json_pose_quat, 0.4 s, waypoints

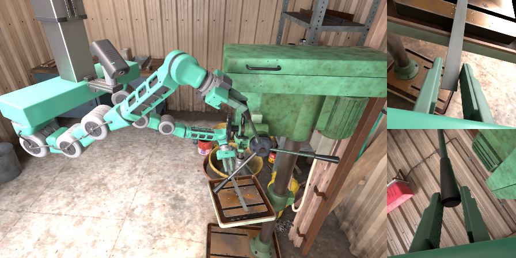R 747 43 658, 71 46 -53, -32 88 34, 26. L 609 412 -6, 50 -65 -57, -79 -61 0, 26. Base. Camera 905 -601 986, -40 74 -55, 88 48 0
{"right": {"position": [0.747, 0.043, 0.658], "rotation": [0.425, -0.071, 0.873, 0.229], "gripper": 0.026}, "left": {"position": [0.609, 0.412, -0.006], "rotation": [0.204, 0.797, -0.390, 0.415], "gripper": 0.026}, "base": [0.000, 0.000, 0.000]}

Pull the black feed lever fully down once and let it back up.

{"right": {"position": [0.749, 0.044, 0.659], "rotation": [0.428, -0.073, 0.872, 0.226], "gripper": 0.045}, "left": {"position": [0.610, 0.413, -0.005], "gripper": 0.038}}
